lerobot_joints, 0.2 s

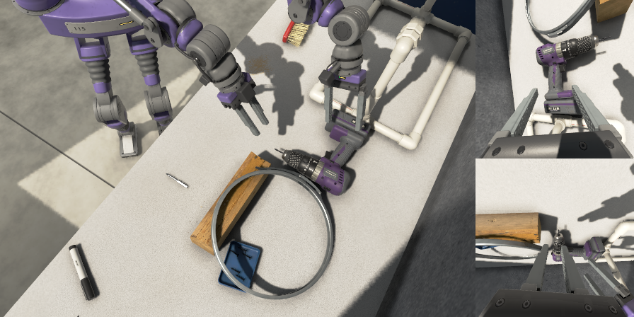R joints -42 49 105 0 50 1, 549 368 131, 38 43 -82, -65 75 10, 26. L joints 38 42 108 21 61 87, 575 578 127, 46 5 -89, -67 -63 -38, 70. Torso joints 287. Camera 1011 191 927, -43 12 -89, 21 98 3
{"right_j1.pos": -41.7, "right_j2.pos": 48.7, "right_j3.pos": 105.0, "right_j4.pos": 0.0, "right_j5.pos": 49.7, "right_j6.pos": 0.9, "right_grip.pos": 32, "left_j1.pos": 38.0, "left_j2.pos": 42.5, "left_j3.pos": 107.8, "left_j4.pos": 21.4, "left_j5.pos": 61.1, "left_j6.pos": 86.7, "left_grip.pos": 88, "t1.pos": 286.9}

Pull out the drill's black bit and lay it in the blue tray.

{"right_j1.pos": -43.3, "right_j2.pos": 51.5, "right_j3.pos": 104.4, "right_j4.pos": -2.5, "right_j5.pos": 49.5, "right_j6.pos": -3.7, "right_grip.pos": 32, "left_j1.pos": 37.8, "left_j2.pos": 45.5, "left_j3.pos": 107.4, "left_j4.pos": 21.0, "left_j5.pos": 62.4, "left_j6.pos": 84.5, "left_grip.pos": 88, "t1.pos": 286.9}
